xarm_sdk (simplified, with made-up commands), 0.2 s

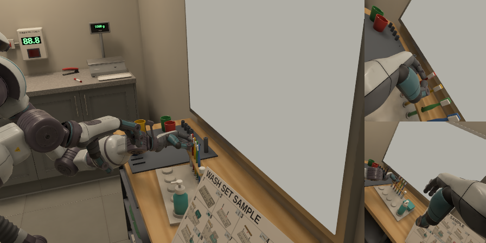R 567 -373 347, 39 25 -89, 76 46 46, 85, tips 21 5 153, 33 111 155, 9 111 154. L 854 59 139, 88 -39 -27, -37 -92 12, 0, tips 24 -46 133, 28 -68 135, 9 -56 79. Base. Camera 613 -1239 762, 14 92 -36, 98 -17 -5
right.set_servo_cartesian([567.2, -373.5, 347.3, 152.5, -0.5, 121.6])
right.set_gripper_position(610)
right.move_thumb(21.5, 4.9, 153.4)
right.move_index(33.4, 110.6, 154.5)
right.move_middle(8.6, 110.8, 154.1)
left.set_servo_cartesian([854.1, 58.9, 139.4, 155.8, -72.8, 1.4])
left.set_gripper_position(0)
left.move_thumb(24.1, -45.8, 133.1)
left.move_index(27.7, -68.3, 135.0)
left.move_middle(8.8, -55.9, 78.6)
base.move(0.0, 0.0, 0.0)

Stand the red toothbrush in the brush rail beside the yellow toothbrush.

right.set_servo_cartesian([567.3, -373.6, 347.3, 152.4, -0.5, 121.6])
right.move_index(33.5, 111.0, 154.6)
right.move_middle(8.5, 111.6, 154.1)
left.set_servo_cartesian([854.0, 58.5, 139.1, 155.9, -72.8, 1.6])
left.move_thumb(24.4, -48.9, 131.8)
left.move_index(27.6, -65.6, 133.3)
left.move_middle(8.8, -56.0, 78.6)
